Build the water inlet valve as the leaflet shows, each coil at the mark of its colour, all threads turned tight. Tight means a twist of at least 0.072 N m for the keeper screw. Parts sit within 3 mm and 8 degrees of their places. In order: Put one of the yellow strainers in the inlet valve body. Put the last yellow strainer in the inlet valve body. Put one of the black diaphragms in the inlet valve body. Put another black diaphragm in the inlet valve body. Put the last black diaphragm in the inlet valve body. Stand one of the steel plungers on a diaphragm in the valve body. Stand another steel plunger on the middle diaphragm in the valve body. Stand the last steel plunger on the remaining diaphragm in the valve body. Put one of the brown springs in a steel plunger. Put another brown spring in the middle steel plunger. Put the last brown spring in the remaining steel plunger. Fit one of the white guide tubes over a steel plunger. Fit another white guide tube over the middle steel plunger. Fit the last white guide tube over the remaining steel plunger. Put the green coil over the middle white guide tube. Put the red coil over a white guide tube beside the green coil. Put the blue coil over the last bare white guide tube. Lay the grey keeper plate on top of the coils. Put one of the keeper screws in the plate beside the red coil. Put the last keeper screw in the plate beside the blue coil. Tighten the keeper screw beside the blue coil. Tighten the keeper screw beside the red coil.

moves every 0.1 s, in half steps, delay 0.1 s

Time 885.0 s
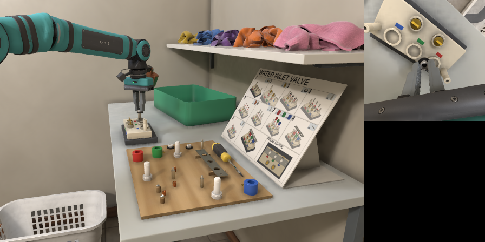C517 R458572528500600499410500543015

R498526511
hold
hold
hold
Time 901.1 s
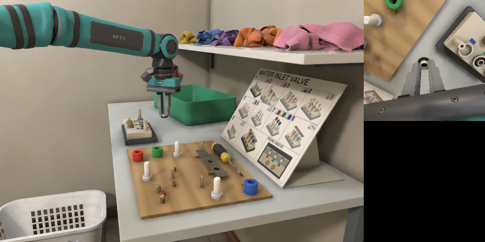C517 R482566496500600500409500542015

R404512564
R431544545
R456562528
R478562512
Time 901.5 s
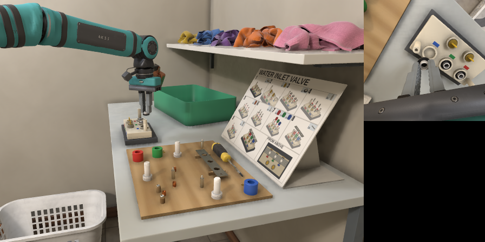C517 R466570507500600500409500542015

R491548504
R496526499
hold
hold
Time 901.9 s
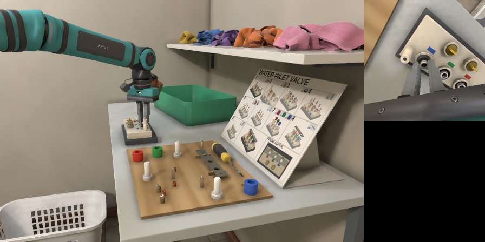C517 R464578508500600500409500542015

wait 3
R502498498
R501498496
hold
hold
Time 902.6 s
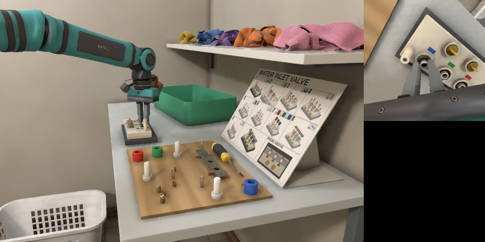C517 R464579508500600500409500542015

R500496498
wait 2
R500500498
R500504498
R500506498
R498504498
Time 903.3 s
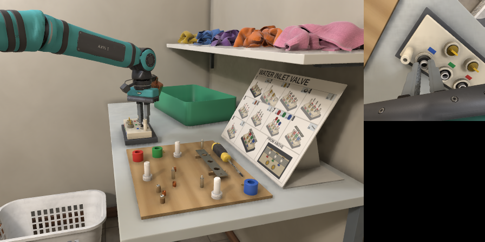C517 R465579508500600500409500542015

R498502498
hold
R500502498
R499504496
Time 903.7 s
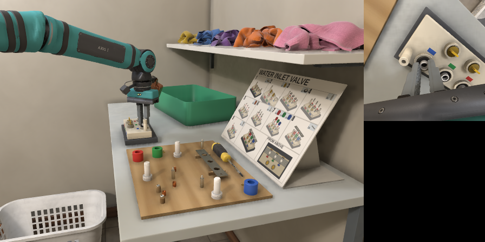C517 R464580508500600500409500542015

R499506496
R500506498
R500504498
R500502498
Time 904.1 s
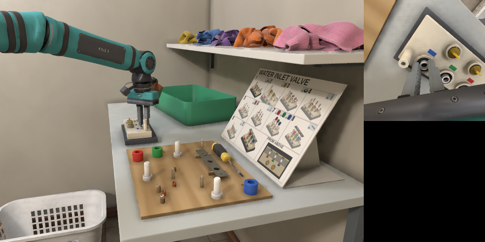C517 R464581508500600500409500542015

hold
hold
R500498498500500500510
R500498498500500500507
hold
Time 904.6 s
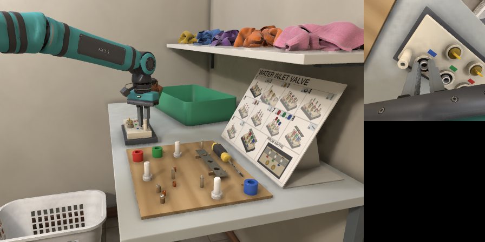C517 R464582508500600500409500542020

hold
R500494498
R500488498
R505470495
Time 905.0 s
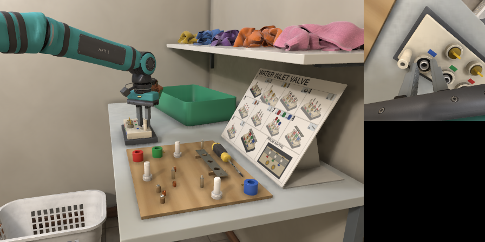C517 R464582508500600500409500542022

R516446489
R542434476
R574438460
R604456444
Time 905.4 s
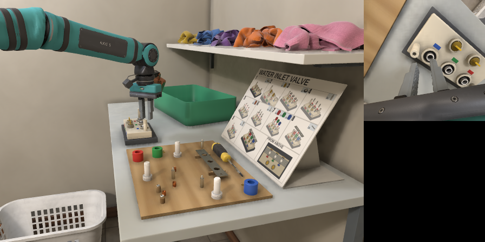C517 R469573506500600500409500542022

R619476437
R626494434
R626504432
R626514434
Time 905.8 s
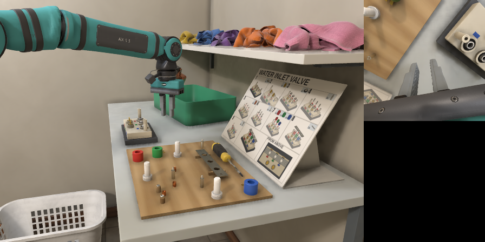C517 R490569496499600500409499542022

R622520435
R609528441
R591536451
R563538466
